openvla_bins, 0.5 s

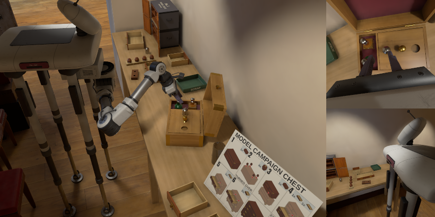R 91 -54 1576, 53 65 55, 4 63 -78, 41. Base. Camera 1115, -3 -79 -62

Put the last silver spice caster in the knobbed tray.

99 86 181 124 75 87 124 128 128 128
